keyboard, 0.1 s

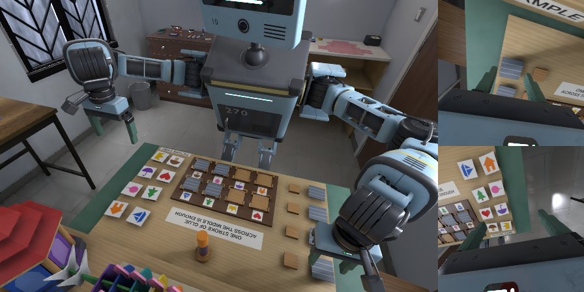R -296 387 505, 0 100 0, -96 0 30, 110. L 261 524 206, 0 100 0, -96 0 27, 58. Base. Camera 1434, 1 64 77, 100 -2 0

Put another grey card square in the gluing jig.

L> f4
